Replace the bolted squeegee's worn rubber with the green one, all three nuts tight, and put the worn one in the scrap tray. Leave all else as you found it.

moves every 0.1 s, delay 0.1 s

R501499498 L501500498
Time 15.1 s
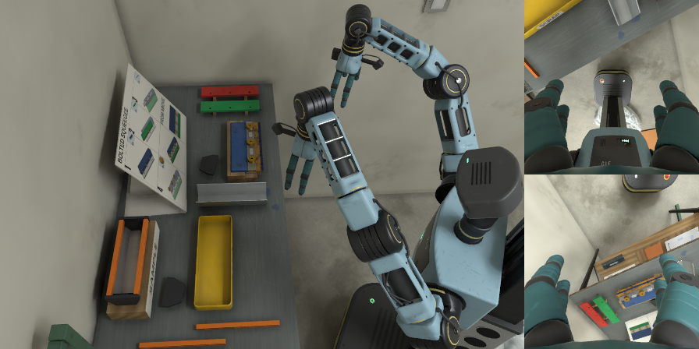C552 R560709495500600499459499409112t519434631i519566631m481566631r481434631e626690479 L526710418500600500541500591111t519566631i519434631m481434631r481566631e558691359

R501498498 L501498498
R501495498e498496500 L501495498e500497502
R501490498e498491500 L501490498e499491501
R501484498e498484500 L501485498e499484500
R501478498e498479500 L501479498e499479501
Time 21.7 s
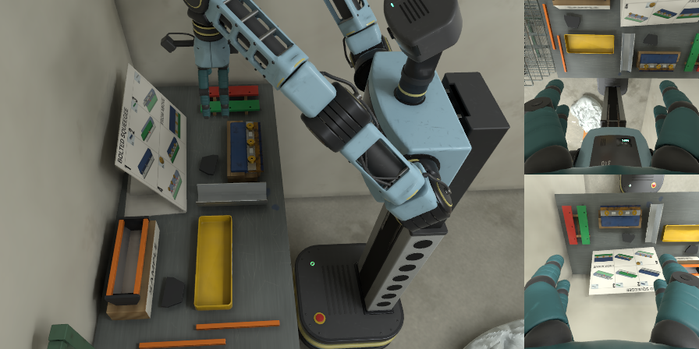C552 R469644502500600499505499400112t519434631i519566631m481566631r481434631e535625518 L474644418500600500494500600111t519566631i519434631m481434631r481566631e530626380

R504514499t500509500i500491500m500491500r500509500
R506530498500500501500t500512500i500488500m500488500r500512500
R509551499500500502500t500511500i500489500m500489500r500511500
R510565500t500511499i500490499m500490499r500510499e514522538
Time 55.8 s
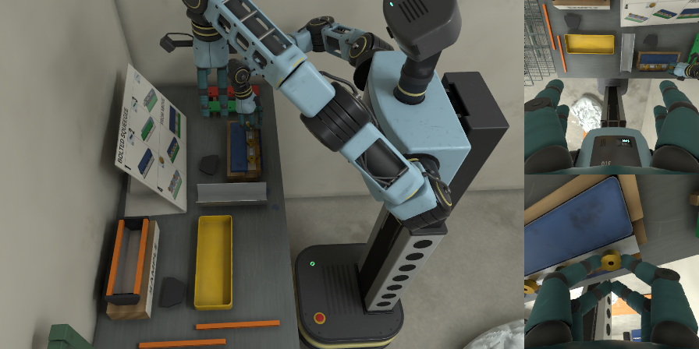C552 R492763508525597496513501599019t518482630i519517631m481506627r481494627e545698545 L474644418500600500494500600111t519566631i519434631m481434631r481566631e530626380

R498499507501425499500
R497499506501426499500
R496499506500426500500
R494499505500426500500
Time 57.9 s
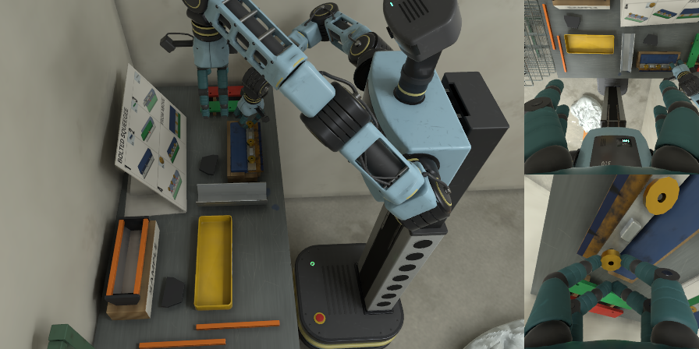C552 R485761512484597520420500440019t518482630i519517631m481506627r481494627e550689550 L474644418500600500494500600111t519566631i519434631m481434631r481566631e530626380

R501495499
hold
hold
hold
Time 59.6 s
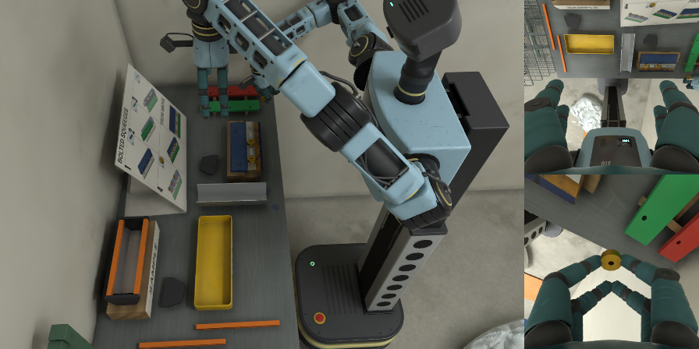C552 R505756539523597510460500592018t518482630i519517631m481506627r481494627e562675555 L474644418500600500494500600111t519566631i519434631m481434631r481566631e530626379

R510541512500530500500
R505545505500514500500
R503540502
R501529500
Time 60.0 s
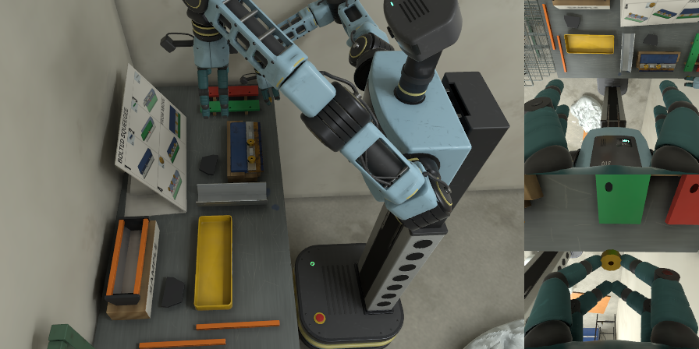C552 R508768543526596501494501600018t518482630i519517631m481506627r481494627e560679554 L474644418500600500494500600111t519566631i519434631m481434631r481566631e530626379

R502520499
R501511499
hold
hold
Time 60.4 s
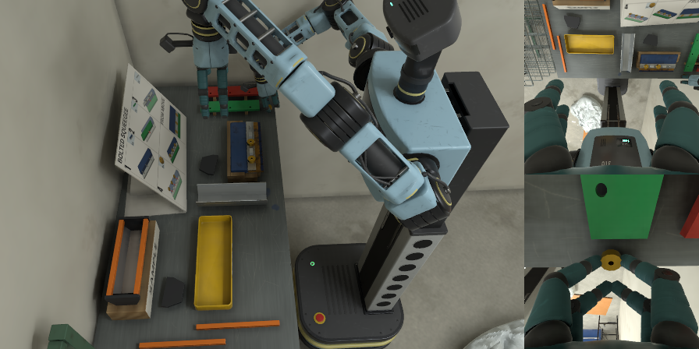C552 R508775543526597501494500600018t518482630i519517631m481506627r481494627e559682554 L474644418500600500494500600111t519566631i519434631m481434631r481566631e530626379

hold
Rt500509497i499484493m500494497r500506497
Rt500503499i500494498m500498499r500502499
Rt500499500i500501500m500501500r500499500
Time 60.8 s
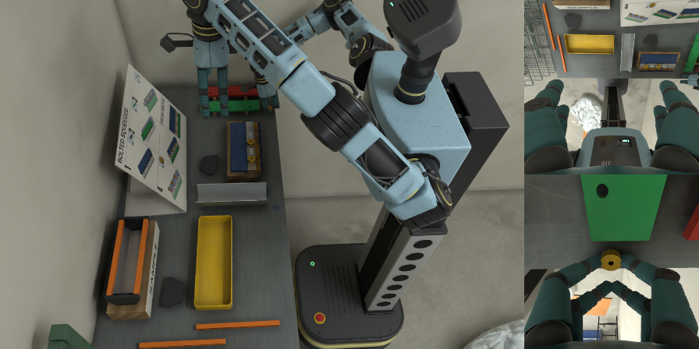C552 R508775543526597501494500600019t518482630i519517631m481506627r481494627e559682554 L474644418500600500494500600111t519566631i519434631m481434631r481566631e530626380

Rt500497500i500503500m500503500r500497500
Rt500495500i500505500m500505500r500495500
Rt500491500i500509499m500514502r500486502
Rt500494500i500507500m500515503r500485503
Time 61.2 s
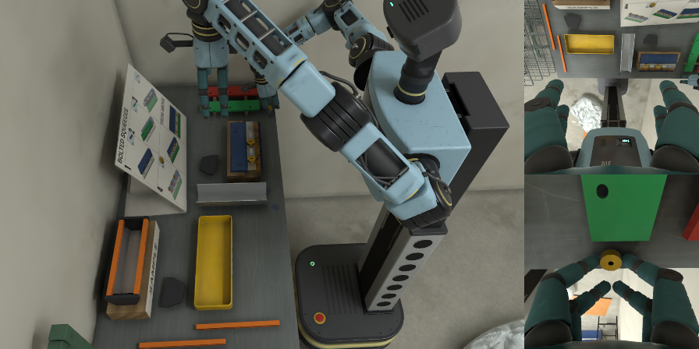C552 R508775543526597501494500600030t518476631i519522631m481512628r481488628e559682554 L474644418500600500494500600111t519566631i519434631m481434631r481566631e530626380

Rt500498500i500504500m500512503r500487503
Rm500508502
Rr500496501
R501497499
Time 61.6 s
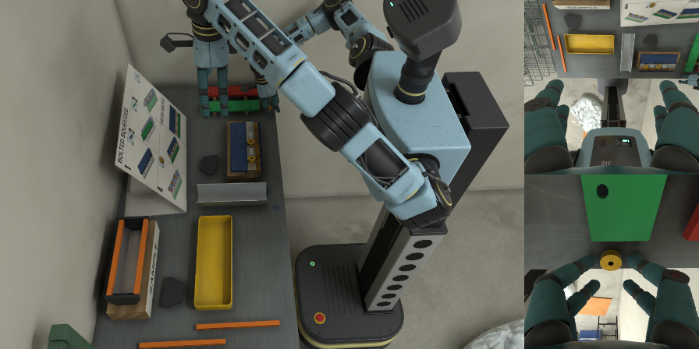C552 R508775543526597501494500600036t518474631i519526631m481524631r481476631e559682554 L474644418500600500494500600111t519566631i519434631m481434631r481566631e530626380

R501485499
R501468499r500499500
R501449498500501500500
R501438497500504500500
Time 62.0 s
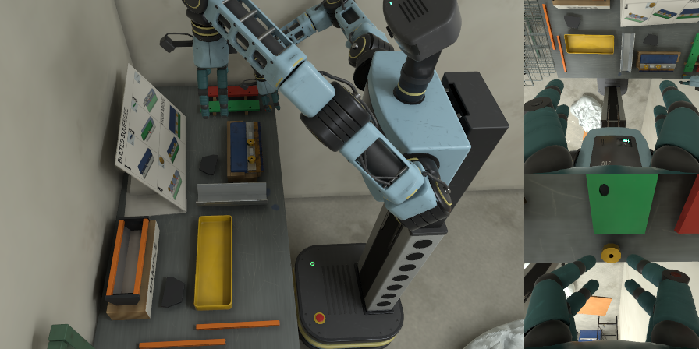C552 R508767543525597501494500600036t518474631i519526631m481525631r481475631e561678554 L474644418500600500494500600111t519566631i519434631m481434631r481566631e530626379

R500441490500515500500
R498453481500528501500
R494472470500545501500
R490487462501559502500
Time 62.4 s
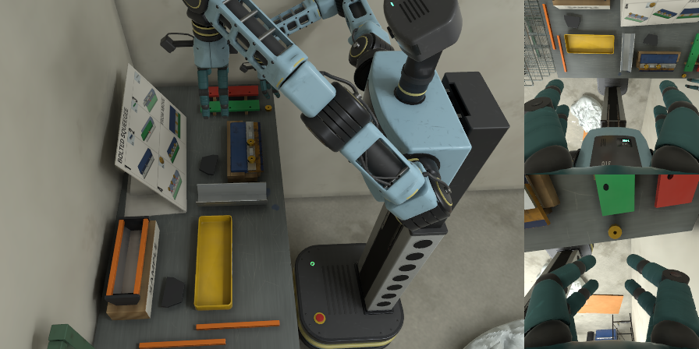C552 R507751538523597496520500598036t518474631i519526631m481525631r481474631e565671555 L474644418500600500494500600111t519566631i519434631m481434631r481566631e530626380

R488497458501567502500
R486500456501570503500
R485501456502571503500
R484501457502572502500
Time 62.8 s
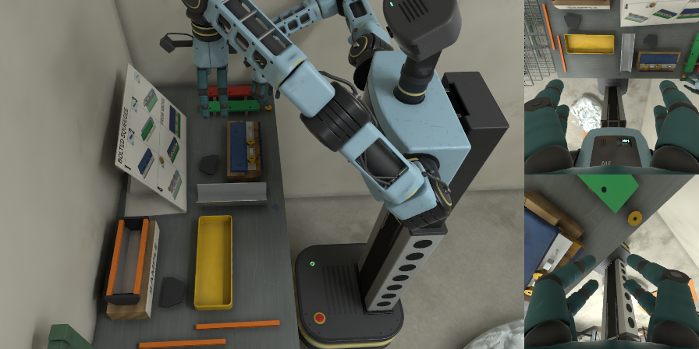C552 R502750525512598483582499557036t518474631i519526631m481525631r481474631e565671555 L474645418500600500494500600111t519566631i519434631m481434631r481566631e530626380

R483501459502572502500
R482501461502572501500
R481501463502571501500
R481501464502571500500
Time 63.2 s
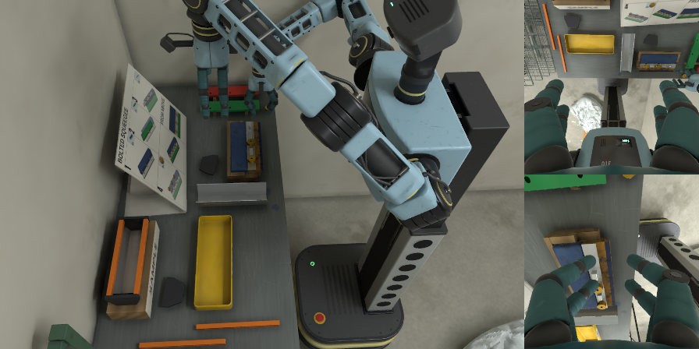C552 R496751512497598483598500479036t518474631i519526631m481526631r481474631e563674555 L474644418500600500494500600111t519566631i519434631m481434631r481566631e530626380

R482501466502572500500
R483501468502572499500e474527493
R484501470502572499500e470530489
R485501472502571498500e467531486
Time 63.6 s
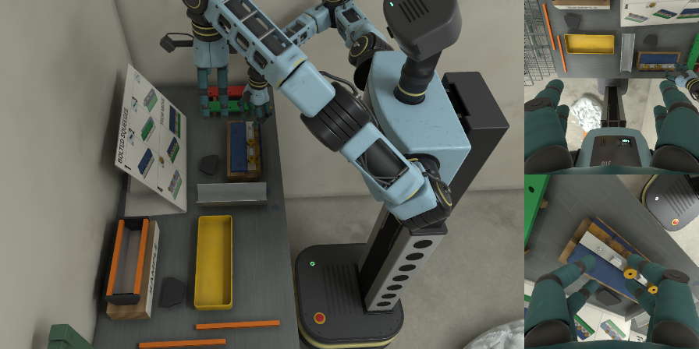C552 R489752502488599492553500415036t518474631i519526631m481526631r481474631e555682553 L474644418500600500494500600111t519566631i519434631m481434631r481566631e530626380

R487501473501570498500e467531483
R490501475500567498500
R493501478500557499500
R496500483500544499500
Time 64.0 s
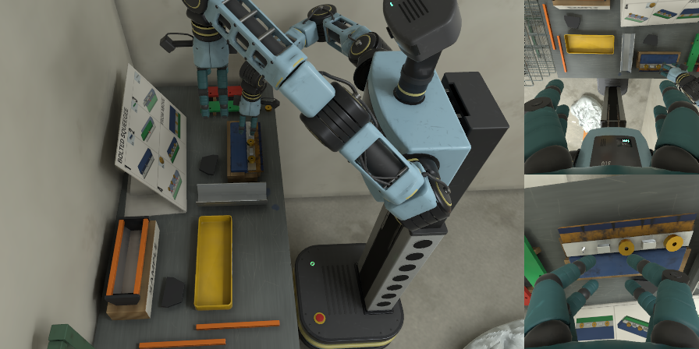C552 R485752494489599502480500402036t518474631i519526631m481526631r481474631e545692547 L474644418500600500494500600111t519566631i519434631m481434631r481566631e530626380

R498500490500527500500
R500499495500513500500
hold
hold
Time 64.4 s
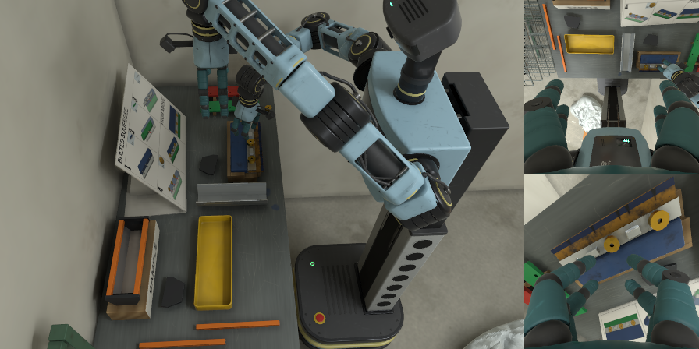C552 R484752492490599505457500409036t518474631i519526631m481526631r481474631e542695545 L474644418500600500494500600111t519566631i519434631m481434631r481566631e530626380

hold
R501503499t500504500i500495500m500496500r500505500
R501506498500500500500
R501509499500501500500t500504500i500495500m500496500
R501509499t500504500i500495500m500496500r500505500
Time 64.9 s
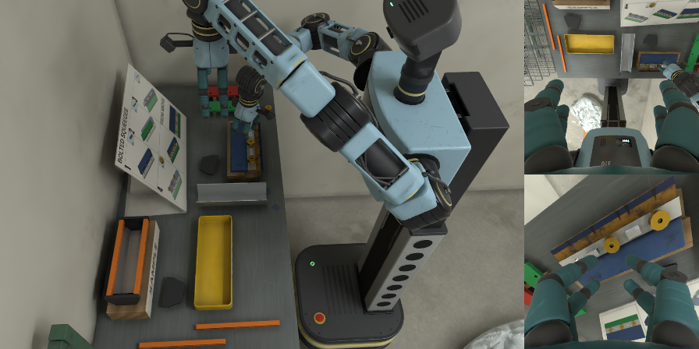C552 R484754491490599505458500409029t518477631i519522631m481523631r481478631e542695545 L474644418500600500494500600111t519566631i519434631m481434631r481566631e530626380

R502510500i500495500m500496500r500505500
R502509499500501500500t500504500i500495500m500496500
R502508499t500504500i500495500m500496500r500504500
R501507499i500495500m500496500r500504500
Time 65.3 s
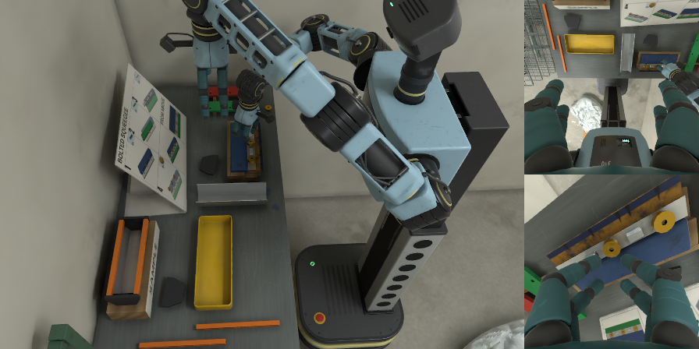C552 R485757492491599505456500410019t518481631i519517631m481518631r481483631e542696544 L474644418500600500494500600111t519566631i519434631m481434631r481566631e530626380

R501506499t500504500i500495500m500496500r500504500
R501505499t500504500i500495500m500496500r500504500
R501505499i500495500m500496500r500504500
R501505499t500504500i500495500m500496500r500504500
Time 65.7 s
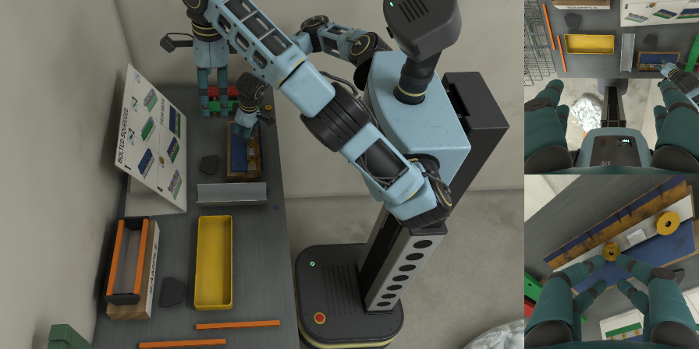C552 R485759492491599505456500410009t518486631i519511631m481514631r481487631e542697544 L474644418500600500494500600111t519566631i519434631m481434631r481566631e530626380

R501508499t500504500i500495500m500496500r500504500
R501510498500496500500i500495500m500496500r500504500
R500509495500475500500t500504500m500496500r500504500
R500507493500451500500m500496500r500504500
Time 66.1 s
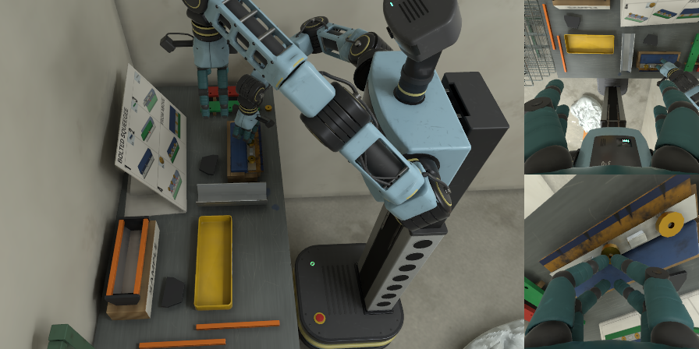C552 R484761491490599504458500409000t518490631i519506631m481509631r481492631e542697544 L474644417500600500494500600111t519566631i519434631m481434631r481566631e530626380

R502507491500432500500t500504500m500496500r500504500
R503507489500423500500t500504500m500496500r500503500
R505508489501420500500t500505500
R507508490500420500500t500501500m500498499r500503499
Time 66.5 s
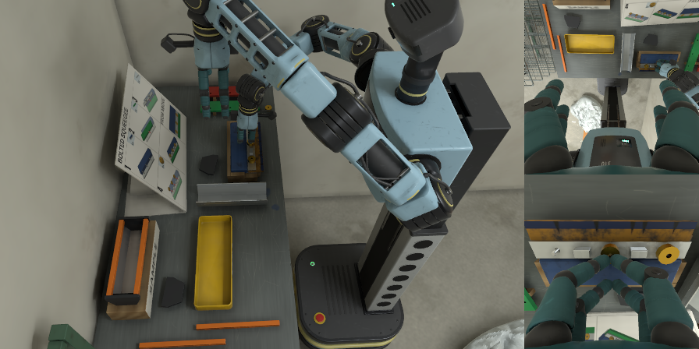C552 R484761488491600497529500404000t518491631i519506631m481507632r481494632e542696544 L475644417500600500494500600111t519566631i519434631m481434631r481566631e530626380

R509508492500420500500t500517491i500474484m500474484r500527483e498496501
R511508494499420500500t500531477i500456460m500456460r500544459e498494502
R511507498499420501500t500537466i500452440m500451439r500549438
R511506501499420500500t500536468i500453443m500452440r500548439
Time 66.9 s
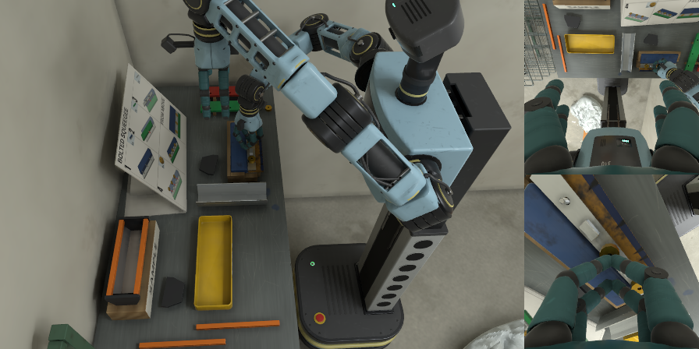C552 R488761484497600491593499463000t518495629i519504629m481505631r481496631e541694544 L475644417500600500494500600111t519566631i519434631m481434631r481566631e530627380

R510506504499420500500t500535469
R510506506499420500500
R508506508498419500500
R507506509498419499500t501534470
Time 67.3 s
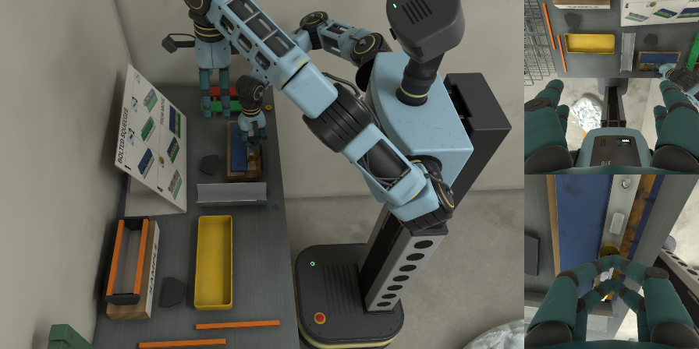C552 R492761485505600492587499549000t518496628i519504629m481505631r481496631e540694545 L475644417500600500494500600111t519566631i519434631m481434631r481566631e530627381

R504506510499419499500
R502506510499419499500
R500506510499420499500t500534470
R499506510499420498500
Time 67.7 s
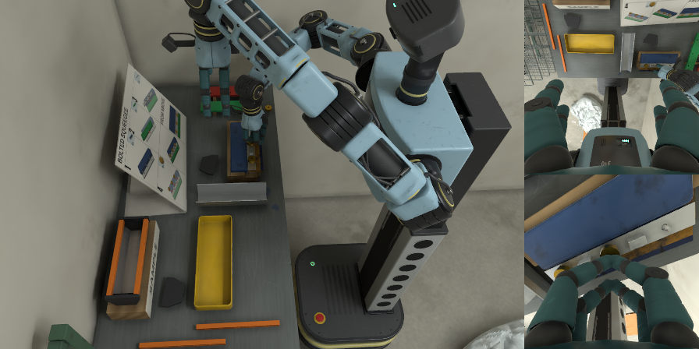C552 R493761489509600499515499599000t519496629i519504629m481505631r481496631e540693544 L475644418500600500494500600111t519566631i519434631m481434631r481566631e530627381

R496506509500420498500
R494506508500419498500e495496498
R493506506501419498500
R491506504501419498500
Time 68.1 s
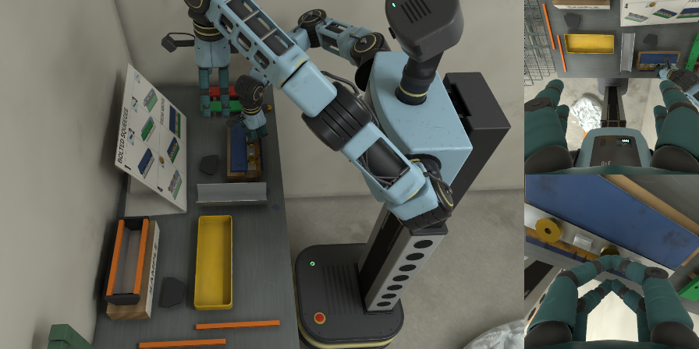C552 R492761493506600507432499574000t519496629i519504629m481505631r481496631e539691544 L475644418500600500494500600111t519566631i519434631m481434631r481566631e530627380

R490506502501419498500
R490506500501420498500
R490506497501420498500
R491506495502424499500
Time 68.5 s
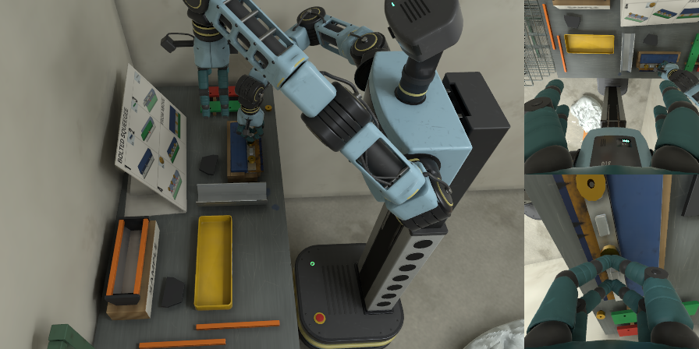C552 R488761494498600509400499492000t519495629i519504629m481505631r481496631e539690545 L474644418500600500494500600111t519566631i519434631m481434631r481566631e530626380

R495506496501444499500
hold
R501506499
hold
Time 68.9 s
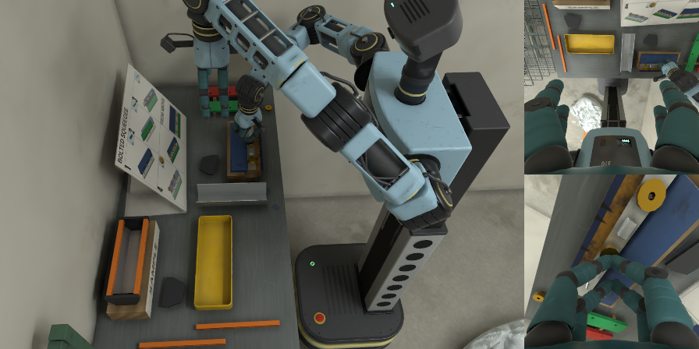C552 R485761493493600507421499438000t519495629i519504629m481505631r481496631e539689545 L474644417500600500494500600111t519566631i519434631m481434631r481566631e530626380

hold
hold
R505500501502523500500t500532474i500455452m500454449r500546448
R509496503502546500500t500528480i500459462m500458459r500543458
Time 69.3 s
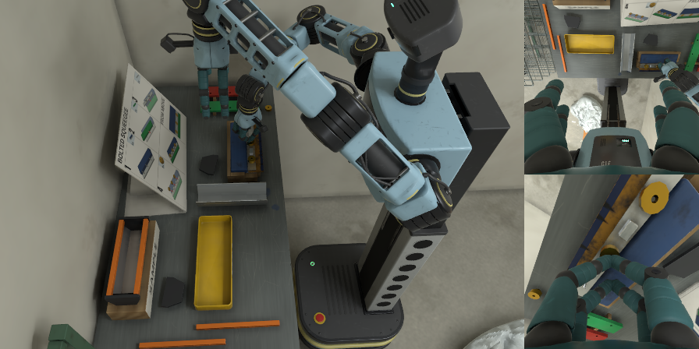C552 R485761493494600507422499438000t519495629i519504629m481505631r481496631e539689545 L474644417500600500494500600111t519566631i519434631m481434631r481566631e530626380

R511495503501565500500t500524484i500463470m500462468r500539467
R512495501501571501500t500520488i500467476m500466474r500534473
R512497498501573501500t500518490i500469479m500469478r500532477
R512498496501573500500t500517491i500471481m500470480r500530479e497501498
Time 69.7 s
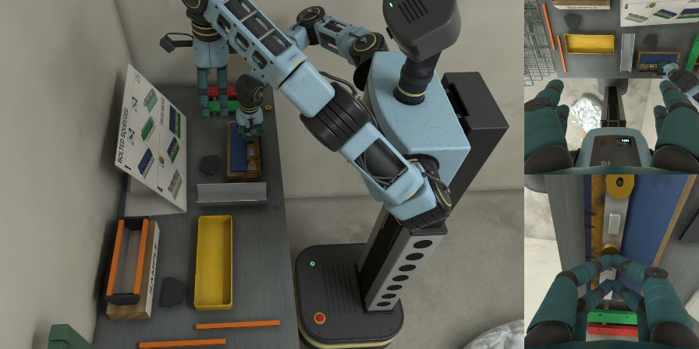C552 R489760494500600510400500502000t519495629i519505630m481505631r481496631e539690545 L474644418500600500494500600111t519566631i519434631m481434631r481566631e530626380

R511499495500574500500t500516491i500472482m500472481r500529480
R510500493500574500500t500516492i500473483m500473482r500528482
R508500492500574500500t500515492i500474484m500473483
R507500490500574500500m500474483r500527483
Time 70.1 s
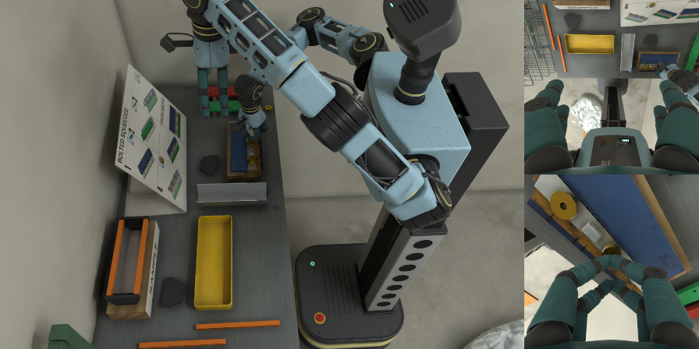C552 R492760492508599507434500575000t519494630i519504630m481505631r481495631e539691544 L474644418500600500494500600111t519566631i519434631m481434631r481566631e530626380

R504499489500574501500i500475485m500474484
R502499488501574501500r500526483
R500500488501574500500t500515492m500475484
R498500489500574500500
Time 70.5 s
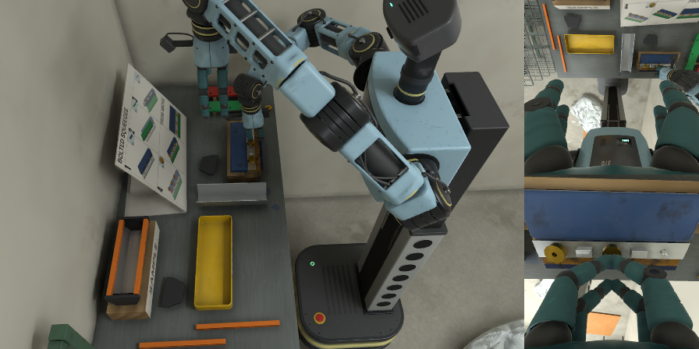C552 R493760489510599499512500599000t519494630i519504631m481505631r481495631e540692545 L474644418500600500494500600111t519566631i519434631m481434631r481566631e530626380

R496500490500573500500i500476485r500526484
R494499492500573501500
R492499493500573501500
R491499495500574501500t500514493e502500501
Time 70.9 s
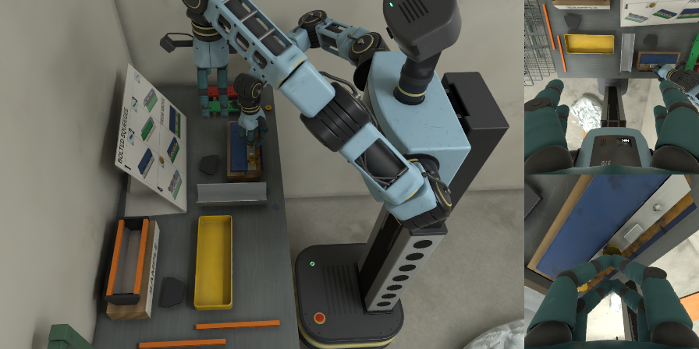C552 R491760486506599492582500558000t519494630i519504631m481505631r481495631e541693545 L474644418500600500494500600111t519566631i519434631m481434631r481566631e530626380

R491500497500574501500m500475485e502500501
R490499499500574501500e501499501
R491500501500574500500
R491499503499574500500
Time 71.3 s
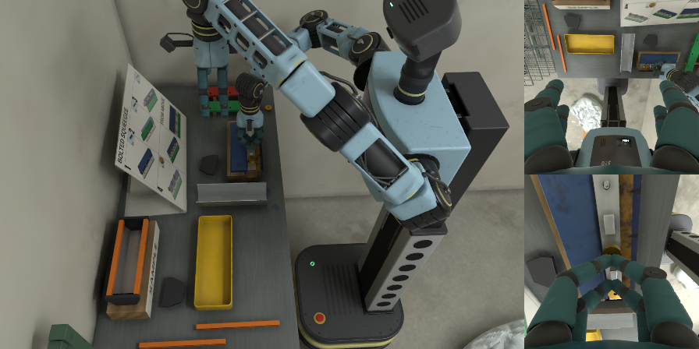C552 R488760485497600490598500478000t519494630i519504631m481505631r481495631e542693545 L474644418500600500494500600111t519566631i519434631m481434631r481566631e530626380

R492499505500574501500
R494499507500574501500
R496500508500574501500
R498499509500574501500
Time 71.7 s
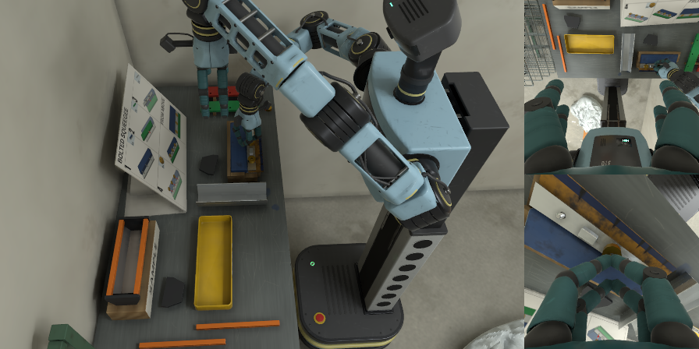C552 R485760487491599495549500413000t519494630i519504631m481505631r481495631e542694545 L474644418500600500494500600111t519566631i519434631m481434631r481566631e530626380

R500500510500573501500
R501500509500570501500
R502505507500550500500
R502509503500524500500
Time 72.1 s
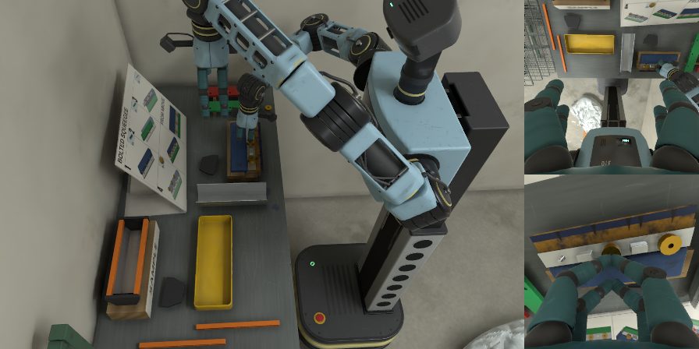C552 R484760491490599503471500404000t519494630i519504631m481505631r481495631e542696544 L474644418500600500494500600111t519566631i519434631m481434631r481566631e530626380

R501509497500486500500
R501507493500454500500t500515492
R501507490500432500500e499495501
R503507489501423500500e498494501
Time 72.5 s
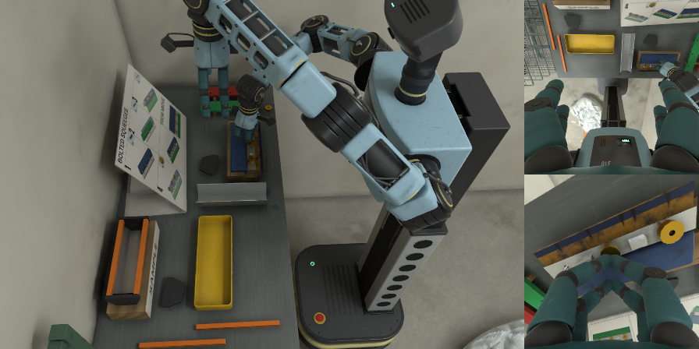C552 R484761490490599501485499401000t519494630i519504630m481505631r481495631e542696544 L475644417500600500494500600111t519566631i519434631m481434631r481566631e530626380

R506507489501420500500
R508507490500419500500
R510507492500419500500
R511506494499419500500
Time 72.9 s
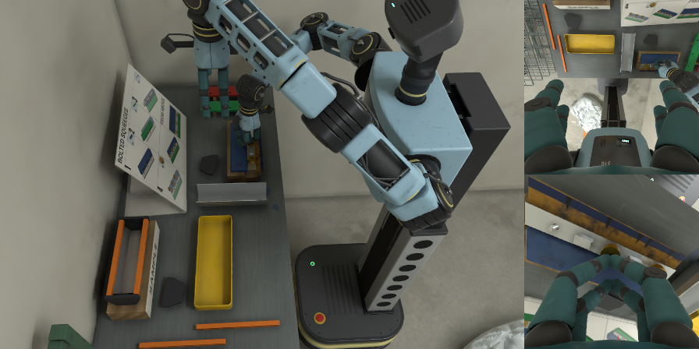C552 R485761486493600494567500426000t519494630i519503630m481505631r481495631e541694545 L475644417500600500494500600111t519566631i519434631m481434631r481566631e530626380

R512506497499419500500
R512506499499419500500
R512506502499419500500
R511506504499419500500
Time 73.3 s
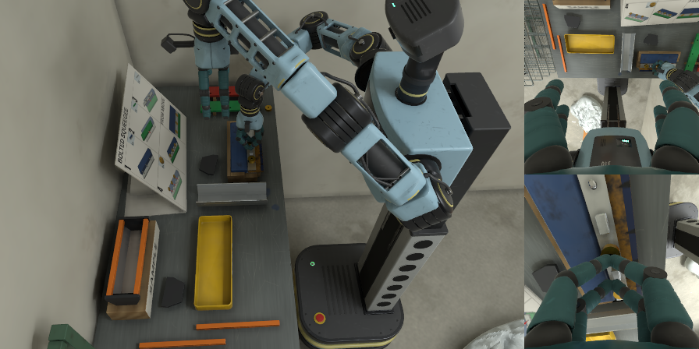C552 R489761485501600491600500506000t519494630i519504630m481505631r481495631e541694545 L475644417500600500494500600111t519566631i519434631m481434631r481566631e530626380

R509506507499419499500
R508506508499419499500
R506506510499419498500
R503506511499419498500e495496499
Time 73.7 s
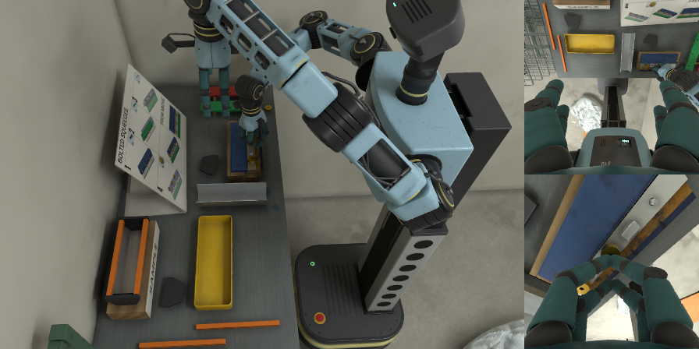C552 R493761487508600496557499582000t519494630i519504630m481505631r481495631e540693544 L475644417500600500494500600111t519566631i519434631m481434631r481566631e530626380

R501506511499419498500
R498506511499419498500
R496506510499419498500
R493506509500419498500
